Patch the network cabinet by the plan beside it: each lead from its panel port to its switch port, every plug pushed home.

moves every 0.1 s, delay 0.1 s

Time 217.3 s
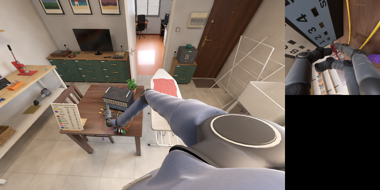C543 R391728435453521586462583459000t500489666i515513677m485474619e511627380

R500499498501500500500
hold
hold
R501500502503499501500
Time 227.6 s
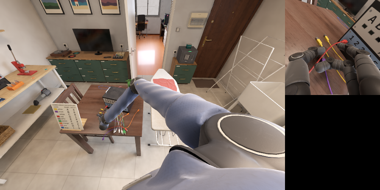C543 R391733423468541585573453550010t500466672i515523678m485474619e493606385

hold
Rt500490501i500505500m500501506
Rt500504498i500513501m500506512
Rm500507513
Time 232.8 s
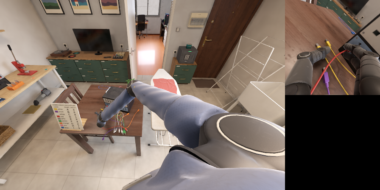C543 R383735430469542585574454549040t500482676i515545678m485545678e488608381

R502498501i500505501m500504501
R503498501i500507501m500505501
R503498501i500508501m500506501
R504499501i500509501
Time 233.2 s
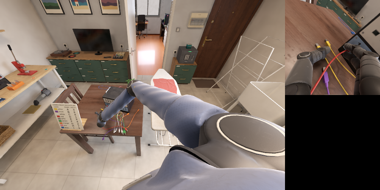C543 R384735430469542585574454549041t500482676i515545678m485546678e488608382

R504499502500501501500
R504498502
R503498504500500500500i500502500m500498498
R502498505i500503500m500496497
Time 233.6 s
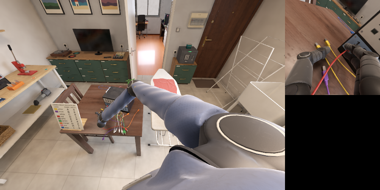C543 R385735430469541586575454549042t500482676i515545678m485548679e489608382

R501498506i500506500
R501499505i500511501
R501499505i500516501m500501501
R502500505i500518501m500502502
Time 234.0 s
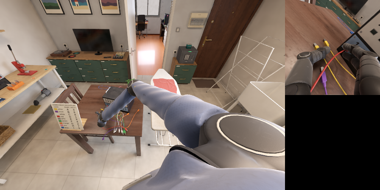C543 R385735431469541586574454549038t500482676i515541677m485544676e488608382

Ri500519500m500503502
R503499506i500519500m500504502
R503497507i500519500m500505502
R503496507m500506502
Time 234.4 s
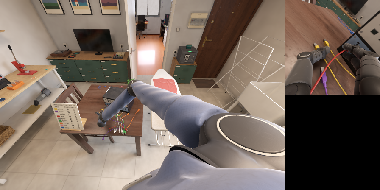C543 R385735432470541586574454548039t500482676i515543676m485545678e489608383

R502497507m500507502e503502501
R501497508i500517501m500509501
R501498508m500511500
R501499508
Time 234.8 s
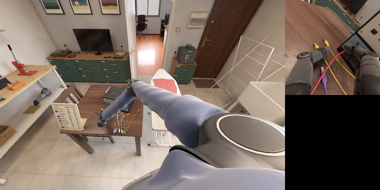C543 R385735432470541586575454548039t500482676i515543676m485545679e489609382

R502500508
R503500508
R504499507
hold
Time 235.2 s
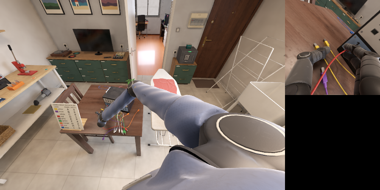C543 R385735432470541586575454548041t500482676i515545676m485547679e489609382

hold
R502497506
hold
hold
R499498498
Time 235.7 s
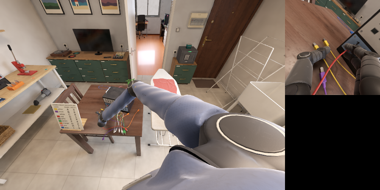C543 R385735432470541586575454548042t500482676i515545676m485548679e489609382

R498497491
R505491487i500499502m500495499
R513486486i500491502
R516491484i500489501m500493499
